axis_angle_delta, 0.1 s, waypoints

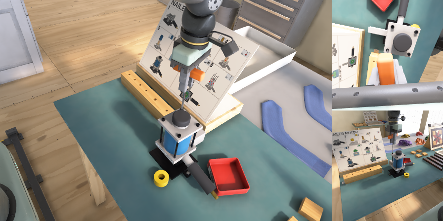R 568 -19 1091, 0 0 -100, -96 -28 0, 19. Camera 200 -342 1474, 49 51 -71, 78 -62 9

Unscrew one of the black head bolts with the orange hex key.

position: 0.0 -0.1 -0.1; rotation: -0.01 0.00 1.00 16.6; gripper: 0.0
